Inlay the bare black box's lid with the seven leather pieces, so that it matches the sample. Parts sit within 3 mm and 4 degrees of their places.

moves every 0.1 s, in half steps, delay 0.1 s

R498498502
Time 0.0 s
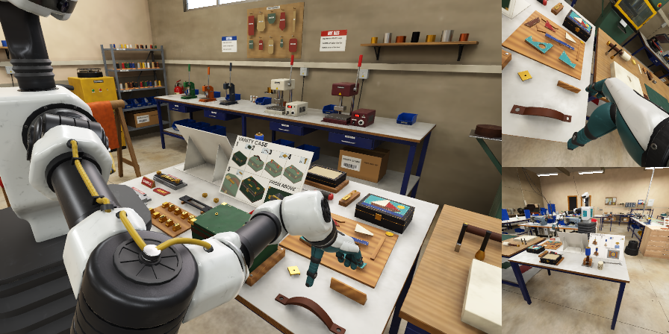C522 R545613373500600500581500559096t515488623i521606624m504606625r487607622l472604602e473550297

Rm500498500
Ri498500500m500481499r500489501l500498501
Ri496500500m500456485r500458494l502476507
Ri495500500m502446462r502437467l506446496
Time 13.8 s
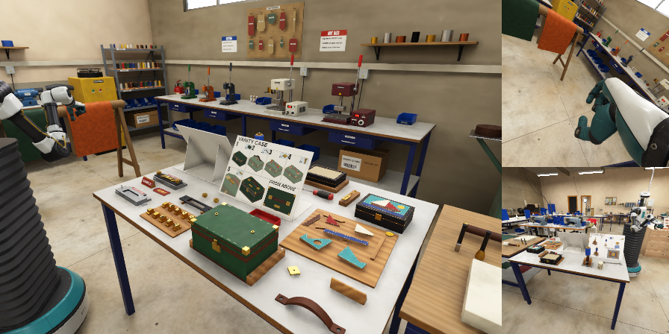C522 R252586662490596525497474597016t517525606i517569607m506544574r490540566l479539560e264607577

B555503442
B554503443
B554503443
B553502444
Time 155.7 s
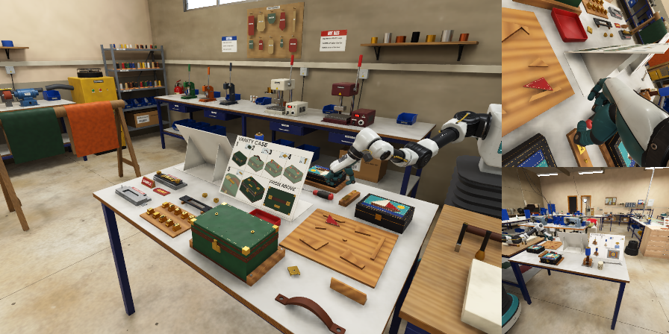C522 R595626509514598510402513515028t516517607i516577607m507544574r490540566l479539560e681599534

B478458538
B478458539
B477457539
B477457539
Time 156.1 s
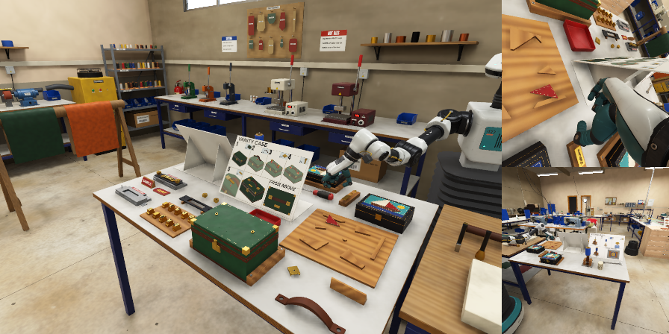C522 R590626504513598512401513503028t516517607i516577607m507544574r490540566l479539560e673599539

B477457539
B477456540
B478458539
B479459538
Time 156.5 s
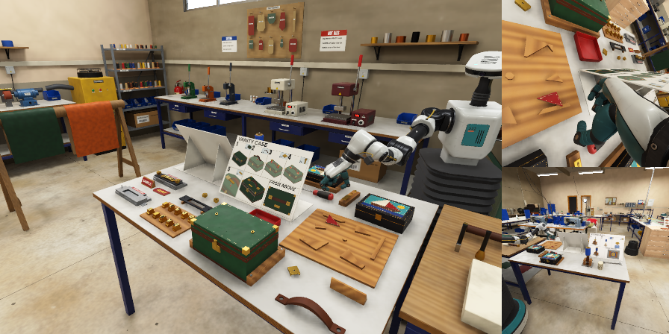C522 R587626498512598513401513492028t516517607i516577607m507544574r490540566l479539560e664599542

B479461536
B480463534
B482466531
B483468529
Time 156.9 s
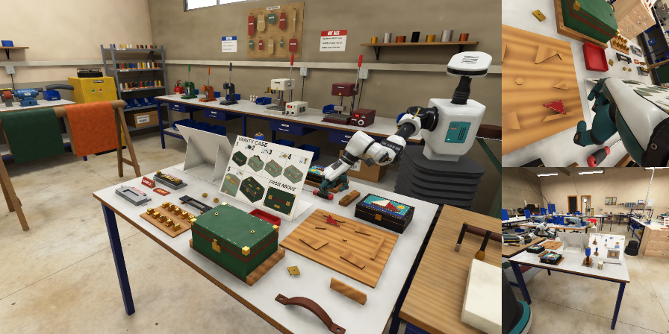C522 R584626493510598514402513483028t516517607i516577607m507544574r490540566l479539560e659599544

B484471526
B486475523
B489478520
B491482516
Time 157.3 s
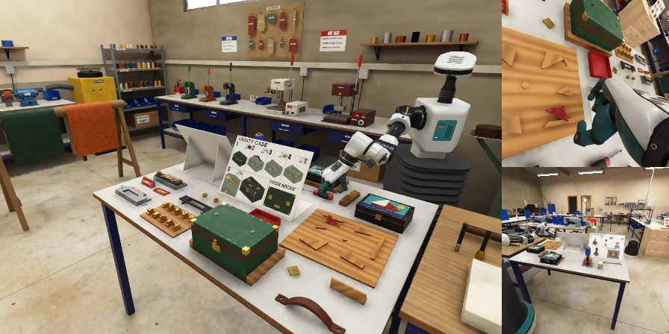C522 R582626488509598515404513474028t516517607i516577607m507544574r490540566l479539560e651599545

B492487512
B494491509
B497495505
hold
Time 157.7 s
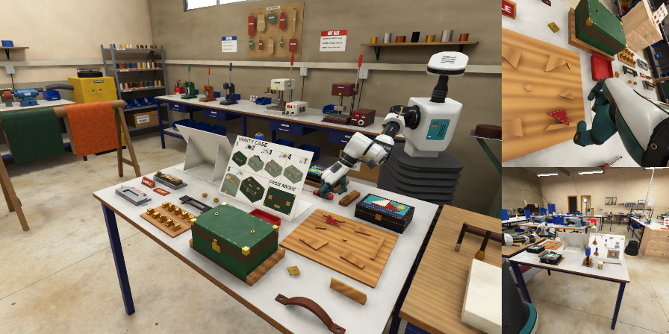C522 R582626486509598515405513471028t516517607i516577607m507544574r490540566l479539560e649599546

hold
hold
hold
hold
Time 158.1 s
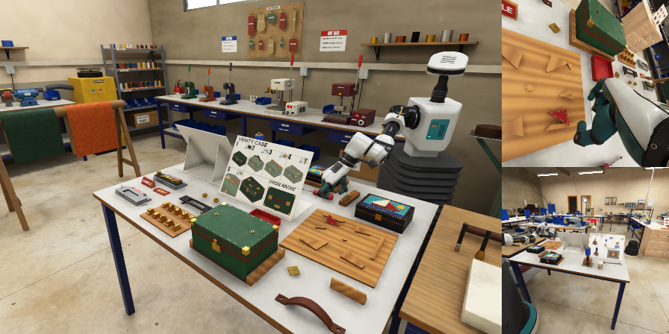C522 R582626486509598515405513471028t516517607i516577607m507544574r490540566l479539560e649599546

R501518504
R503544504
R501572506500502500500
R499582506
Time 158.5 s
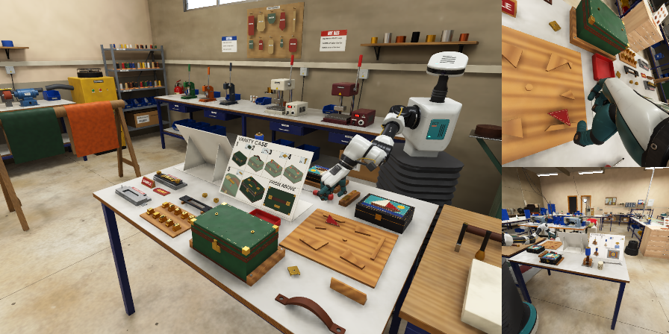C522 R581632486509598515405513471028t516517607i516577607m507544574r490540566l479539560e649603547

R499572506500502500500
R503548504
R505520503
hold
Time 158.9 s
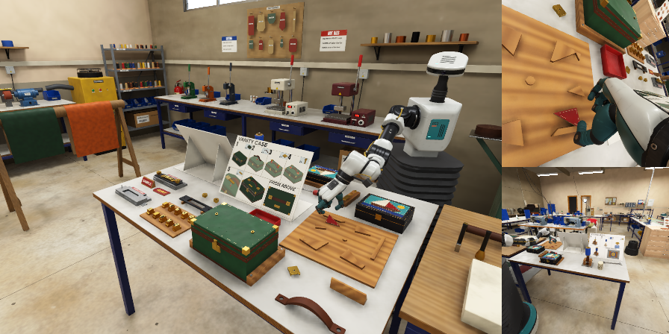C522 R581645487509598515405513472028t516517607i516577607m507544574r490540566l479539560e650607549

R503496504
hold
hold
R503512506
R505528507
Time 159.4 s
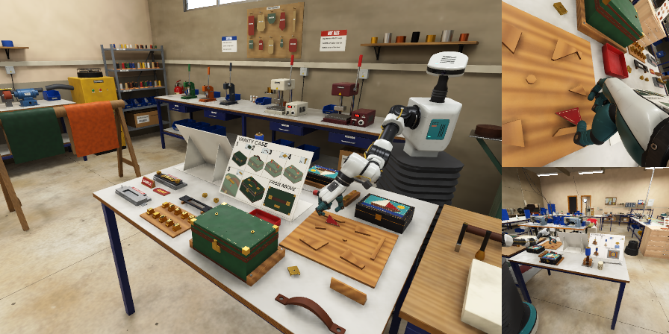C522 R581646487509598515405513472028t516517607i516577607m507544574r490540566l479539560e650607549

R507542509
R507540509500500500500
R505530509
R505518507
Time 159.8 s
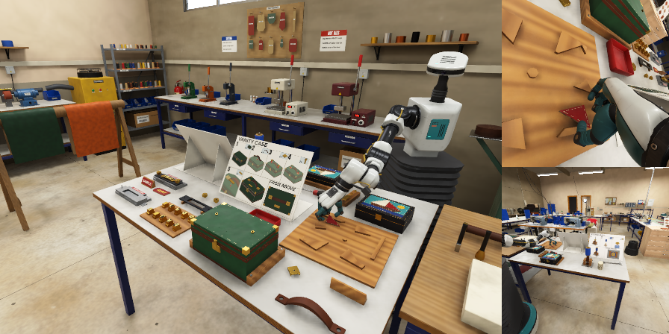C522 R581653488509598515405513472028t516517607i516577607m507544574r490540566l479539560e650611551

hold
hold
hold
Rt501506499i501495500
hold
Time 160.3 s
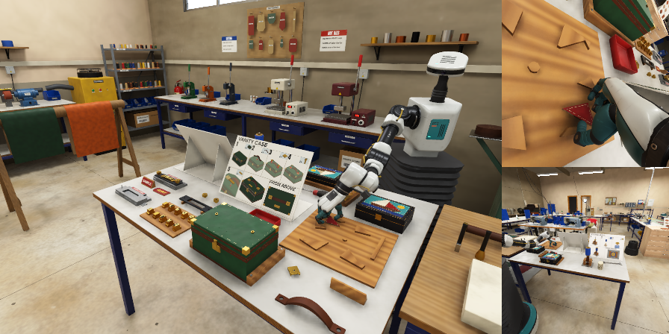C522 R582656488509598516405513472028t516517607i516577607m507544574r490540566l479539560e651612552

Rt501504500i501495500
Rt500502500i500495500
Ri500495500
Rt499498500i500499500
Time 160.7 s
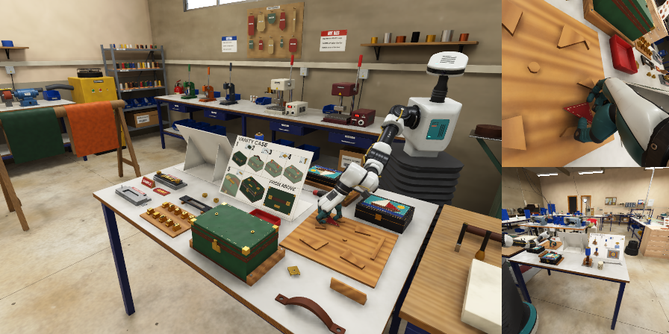C522 R582656488509598516405513472020t517522606i517571608m507544574r490540566l479539560e651612552

Rt500501499i501498499m500500498r500500498l500500498
Rt500503499i500497498m500500497r500500497l501500497
R502492502i500497499m500500497
R502486502t500504499i500495499m500500497r500500497l501501497
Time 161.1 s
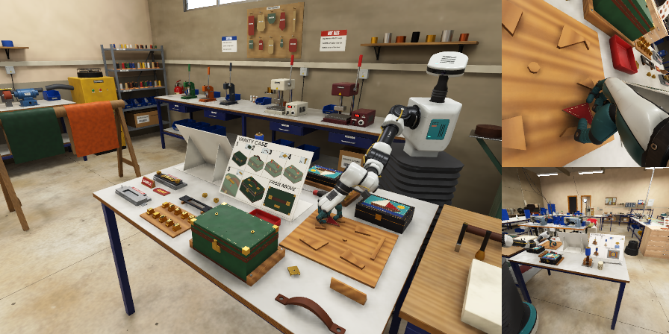C522 R582656488509598515405513472020t516522606i517570607m507544572r490540564l479539557e651612552

R503472504i501494499m500500497r500500497
R503456504t500504499m500500497r500500497l500500498
R503440504m500500497r500500497l500500498
R502428502
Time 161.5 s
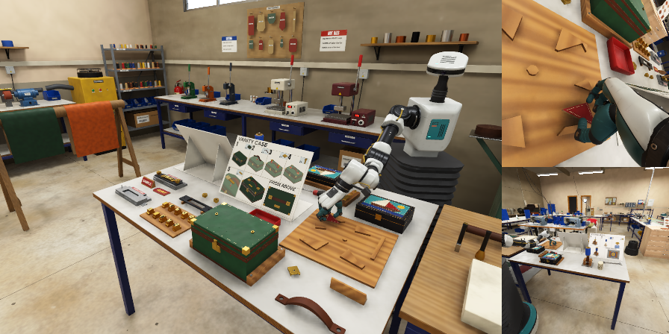C522 R582652488509598515405513472020t516522607i517570608m507544568r490540561l479540555e650612552

R502432502m500500497r500501497l500501498
R503444504
R503462504m500500497l500501498
Rm500501498r499501499
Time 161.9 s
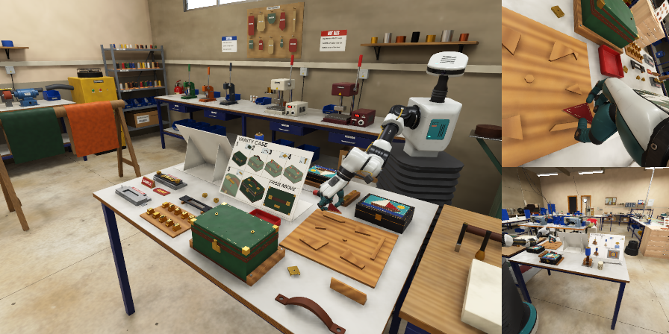C522 R582640488509598515405513472020t516522607i517570608m507544565r491541558l479540552e649608550

hold
hold
Rr500501499l500501500
R507492503500498500500
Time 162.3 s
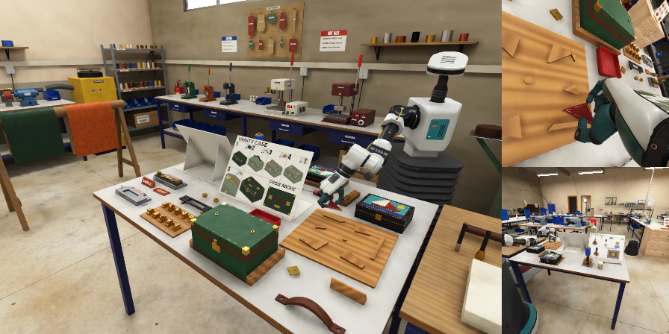C522 R582638488509598516405513472020t516522607i517570608m507545563r490542557l478541551e649607550

R513480504500490500500
R523466505498478500500
R537462505498460500500
R549466505496444501500
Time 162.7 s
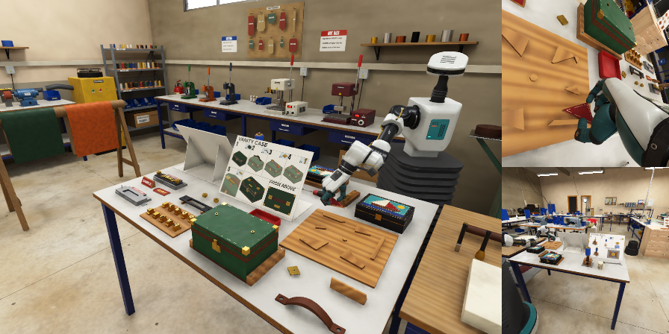C522 R584634489507599516408513463020t516522607i517570608m507545563r490543556l478542551e648609551

R556474508496436501500
R558480510496436501500
R558484512496436499500
R558488512496434499500
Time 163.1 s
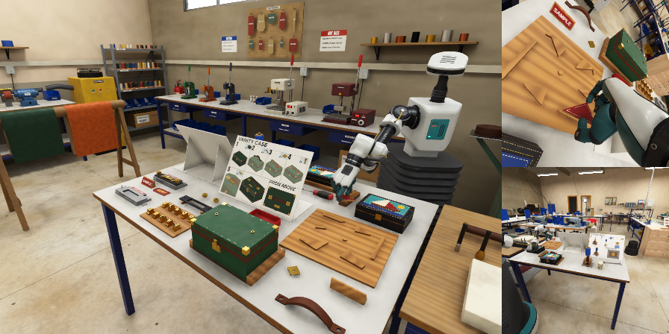C522 R596630490499599515436510424020t516522607i517570608m507545563r490543556l478542551e644618564

R557490514495434497500
R559492516495434497500
R557492520495434497500
R558494524495434495500
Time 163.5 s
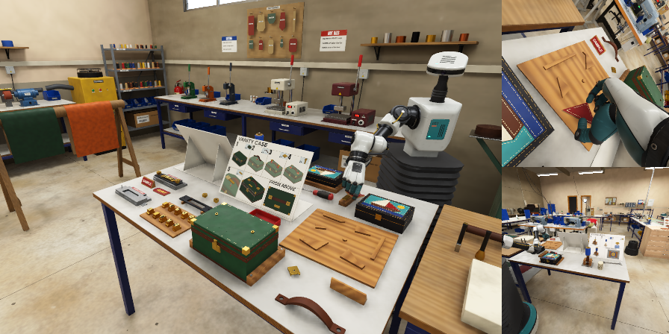C522 R605629492494599511470509405020t516522607i517570608m507545563r490543556l478542551e638620572

R558496526497434494500
R559496528497436494500
R559498532497436494500
R558498536497436494500
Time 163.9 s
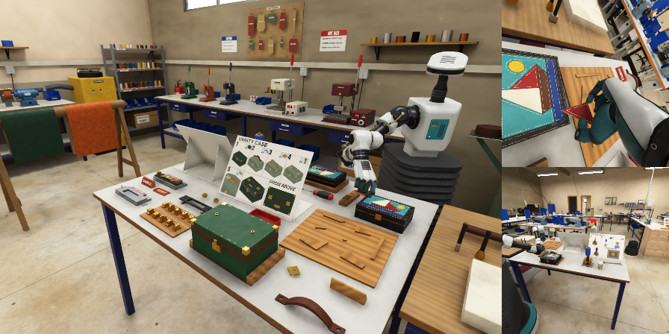C522 R617629497493600506514507401020t516522607i517570608m507545563r490543556l478542551e630617585

R558498538499434492500
R558498540499434492500
R559500544499434492500
R560502548499436494500
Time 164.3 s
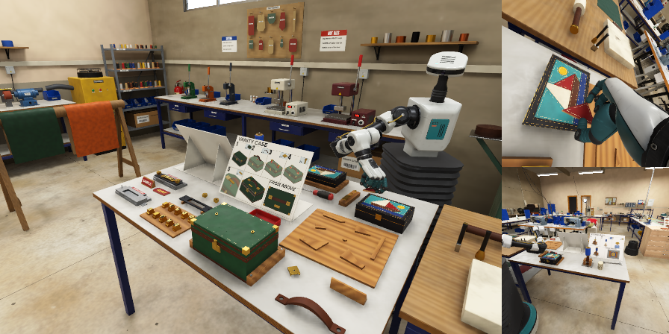C522 R628629504494600503556505417020t516522607i517570608m507545563r490543556l478542551e623609594

R560504550499436494500
R560504552501434494500
R559506556503434493500
R561506556503434493500
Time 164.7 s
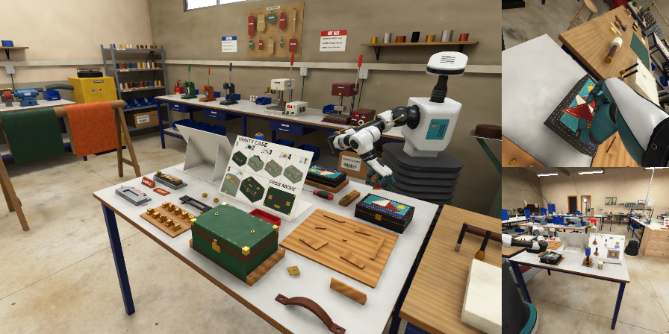C522 R641631516497600501589503455020t516522607i517570608m507545563r490543556l478542551e620605599

R559510558503436493500
R559512560503436495500
R555516557503440495500
R550518551503446495500
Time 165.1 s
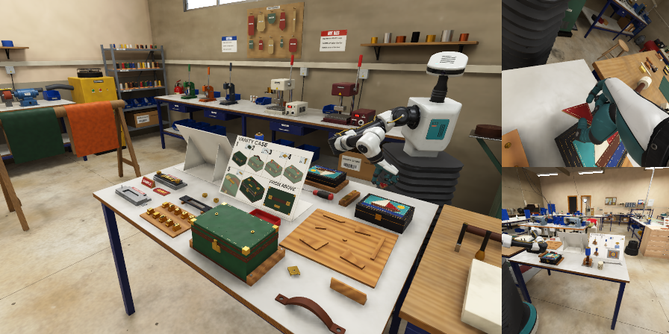C522 R651633526499600501600501492020t516522607i517570608m507545563r490543556l478542551e621607599

R540520539504460497500
R526520526502474500500
R514512514502486500500
hold
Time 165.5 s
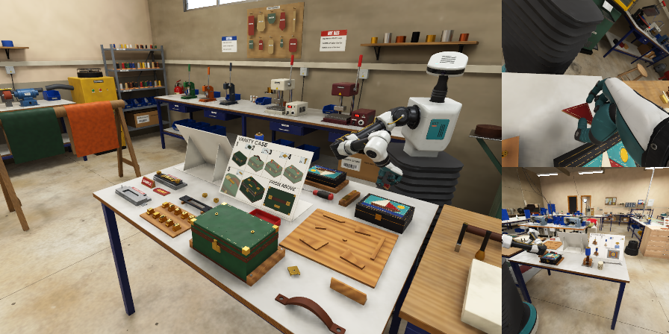C522 R658638533500600503598500518020t516522607i517570608m507545563r490543556l478542551e625614598

hold
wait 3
R502498500
hold
hold
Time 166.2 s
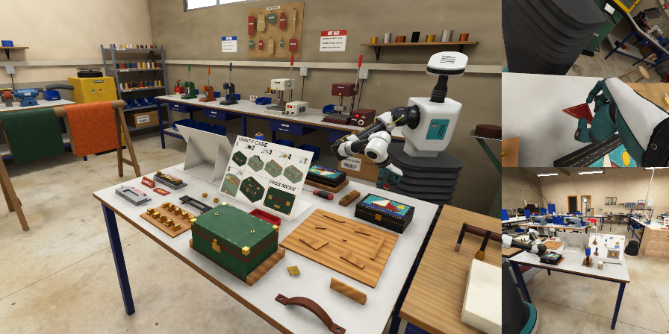C522 R658638533500600503598499518020t516522607i517570608m507545563r490543556l478542551e625614597

hold
B499499500
B497496499
R502496502 B493491498
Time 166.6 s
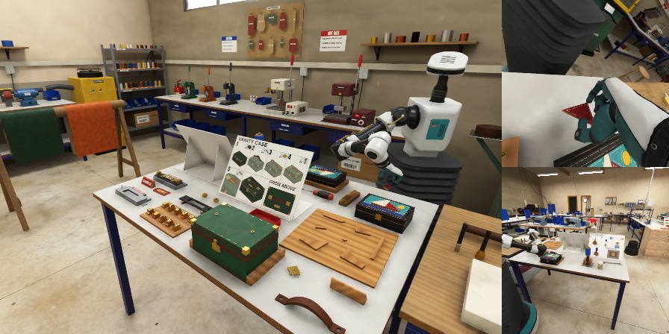C522 R658638533500600503598499518020t516522607i517570608m507545563r490543556l478542551e625614598

B489485497
B486480495
B483477494
B480474494
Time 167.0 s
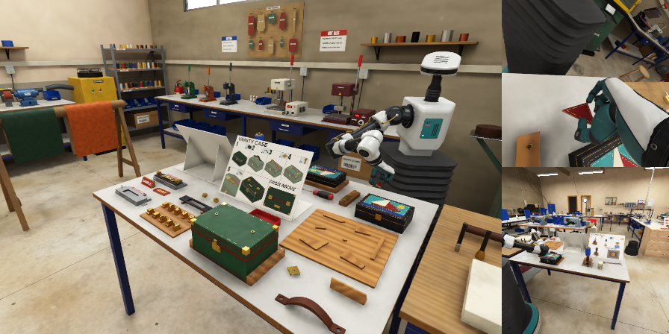C522 R650638540500600503599499517020t516522607i517570608m507545563r490543556l478542551e620614604

B478470493
B476467492
B474465491
B473464491
